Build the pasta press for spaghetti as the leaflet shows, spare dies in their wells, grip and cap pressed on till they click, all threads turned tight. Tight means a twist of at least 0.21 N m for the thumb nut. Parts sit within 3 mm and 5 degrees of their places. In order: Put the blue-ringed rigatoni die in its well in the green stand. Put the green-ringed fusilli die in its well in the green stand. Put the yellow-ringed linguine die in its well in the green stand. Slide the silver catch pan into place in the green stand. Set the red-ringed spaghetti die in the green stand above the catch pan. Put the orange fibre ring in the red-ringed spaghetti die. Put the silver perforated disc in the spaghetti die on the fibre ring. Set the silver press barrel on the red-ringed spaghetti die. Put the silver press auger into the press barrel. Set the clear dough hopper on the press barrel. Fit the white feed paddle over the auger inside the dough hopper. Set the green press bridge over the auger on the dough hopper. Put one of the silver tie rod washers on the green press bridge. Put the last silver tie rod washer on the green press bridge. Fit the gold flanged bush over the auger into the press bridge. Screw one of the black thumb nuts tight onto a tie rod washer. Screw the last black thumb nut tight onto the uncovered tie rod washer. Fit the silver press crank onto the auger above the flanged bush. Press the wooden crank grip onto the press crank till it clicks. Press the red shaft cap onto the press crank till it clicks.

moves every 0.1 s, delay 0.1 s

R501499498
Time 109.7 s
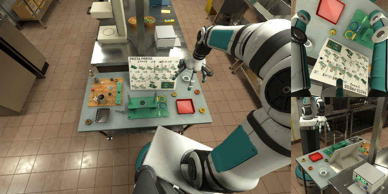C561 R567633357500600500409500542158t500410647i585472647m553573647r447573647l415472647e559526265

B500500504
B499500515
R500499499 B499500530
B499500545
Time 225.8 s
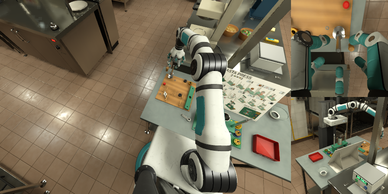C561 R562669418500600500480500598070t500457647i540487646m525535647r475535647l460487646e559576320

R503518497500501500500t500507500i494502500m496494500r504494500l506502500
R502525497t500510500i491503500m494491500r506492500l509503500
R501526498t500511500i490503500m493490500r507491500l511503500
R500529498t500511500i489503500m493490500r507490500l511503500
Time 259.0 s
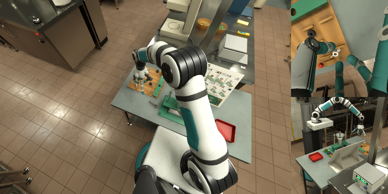C561 R495679383500600500402500519036t500474646i611464631m515521646r485521646l388464630e529557304

R486519519501491501500m501501500
R487519518501491500500
R488520517501491500500
R489521517501492500500
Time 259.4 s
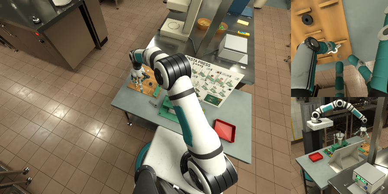C561 R489689392500600499400500504038t500473647i611464631m516522646r484522647l387464629e524573313

R490522517501493501500
R492522516501493501500
R494521513501494500500
R495519509501496500500
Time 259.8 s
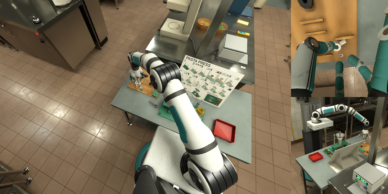C561 R485698399500600500400500494038t500473647i611464631m516522646r484522647l387464629e522584316

R496516506500497500500
R498513503
R500510501
R500506500501500501500
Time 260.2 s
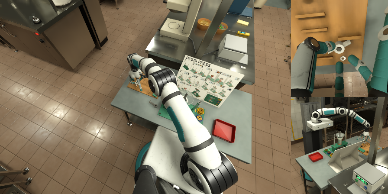C561 R484705401501600499400500490038t500473647i611464631m516522646r484522647l387464629e521595319

hold
hold
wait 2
R501504498500501500500
R502510498500502500500
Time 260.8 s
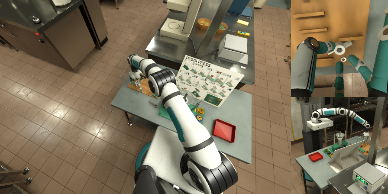C561 R483706402500600500400500491038t500473647i611464631m516522646r484522647l387464629e521597319

R502511498
R501508499
R501503499
hold
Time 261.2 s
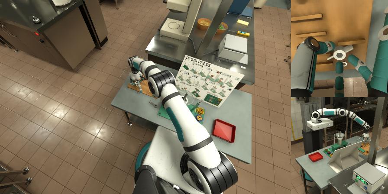C561 R484711402500600500400500492038t500473647i611464631m516522646r484522647l387464629e521600319

hold
hold
Rt500503500i501500498m498497500r502497500
Rt500505500m497496500r503496500
Rt500505500r503496500
